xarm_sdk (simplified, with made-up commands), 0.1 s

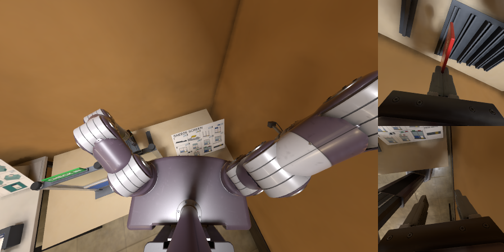R 176 -372 1226, -6 4 -100, 40 -91 -6, 59. L 396 483 915, 32 30 -90, -68 74 0, 4. Base. Head 0 62. Camera 6 1 1830, 47 0 -88, 0 -100 0
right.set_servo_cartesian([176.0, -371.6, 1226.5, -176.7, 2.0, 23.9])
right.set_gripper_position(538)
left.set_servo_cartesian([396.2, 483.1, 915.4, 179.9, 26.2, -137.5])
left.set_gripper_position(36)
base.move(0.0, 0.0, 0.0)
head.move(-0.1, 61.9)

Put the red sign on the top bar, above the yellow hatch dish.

right.set_servo_cartesian([176.2, -371.8, 1226.5, -176.6, 2.0, 23.9])
left.set_servo_cartesian([393.6, 473.8, 961.5, 179.1, 26.2, -129.3])
left.set_gripper_position(0)
base.move(-0.2, 0.0, 0.0)
head.move(0.0, 61.8)
